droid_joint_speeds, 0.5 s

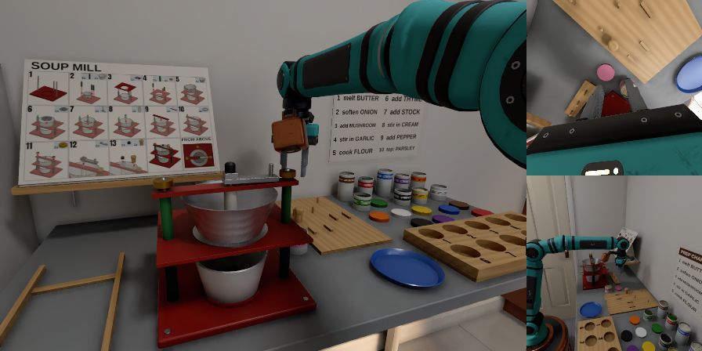R joints -5 9 82 0 89 -148, 748 57 174, 0 0 -100, -46 -89 0, 39. Base. Camera 65 265 353, 95 -18 -26, -18 -98 1

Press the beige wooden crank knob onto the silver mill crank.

[0.07, 0.10, 0.13, 0.00, -0.24, -0.12, 0.64, 0.000, 0.000, 0.000]
